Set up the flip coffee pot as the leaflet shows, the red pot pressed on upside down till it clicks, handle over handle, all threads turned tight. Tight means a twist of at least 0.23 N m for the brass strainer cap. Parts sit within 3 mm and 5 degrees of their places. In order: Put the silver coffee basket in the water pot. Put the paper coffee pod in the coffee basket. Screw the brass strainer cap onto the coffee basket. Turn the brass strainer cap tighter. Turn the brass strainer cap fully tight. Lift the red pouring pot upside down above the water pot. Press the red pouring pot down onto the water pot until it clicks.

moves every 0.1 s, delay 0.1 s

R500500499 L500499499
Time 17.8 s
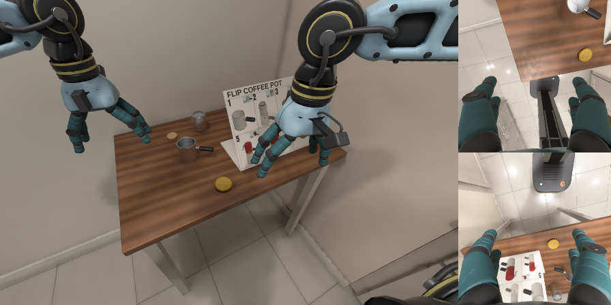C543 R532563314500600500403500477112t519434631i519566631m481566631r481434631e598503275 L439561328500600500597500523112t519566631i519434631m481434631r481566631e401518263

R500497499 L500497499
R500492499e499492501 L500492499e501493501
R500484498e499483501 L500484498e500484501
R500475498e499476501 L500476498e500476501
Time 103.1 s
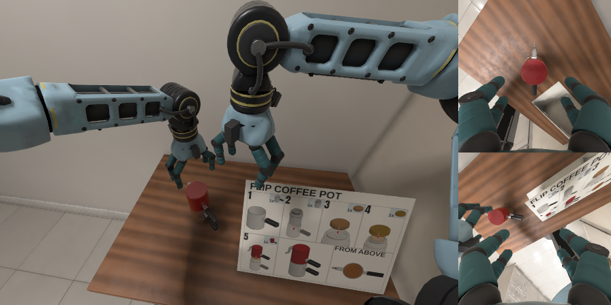C543 R509565312500600500577500437076t519454631i519546631m481546631r481454631e584519301 L475599337500600500579500562091t519554631i519446631m481447631r481553631e428524280

hold
L499499498
hold
L499500498
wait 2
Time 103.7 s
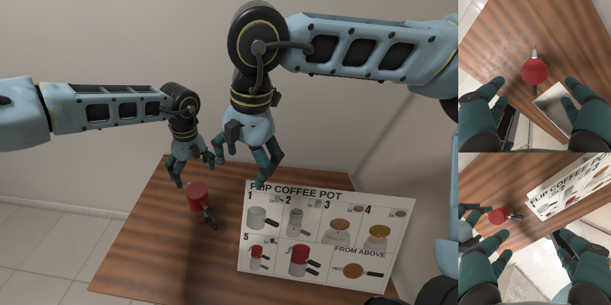C543 R509565312500600500577500437076t519454631i519546631m481546631r481454631e584519300 L475599337500600500579500562091t519554631i519446631m481447631r481553631e428524280

hold
hold
hold
hold
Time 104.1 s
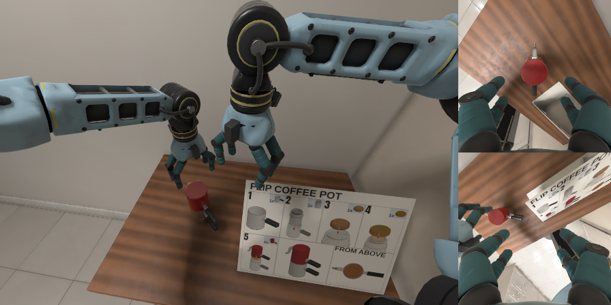C543 R509565312500600500577500437076t519454631i519546631m481546631r481454631e584519300 L475599337500600500579500562091t519554631i519446631m481447631r481553631e428524280

hold
hold
hold
hold
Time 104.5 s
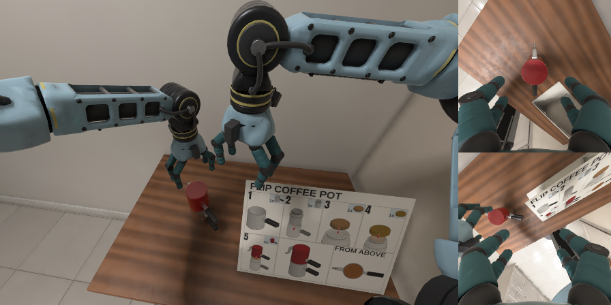C543 R509565312500600500577500437076t519454631i519546631m481546631r481454631e584519300 L475599337500600500579500562091t519554631i519446631m481447631r481553631e428524280

done
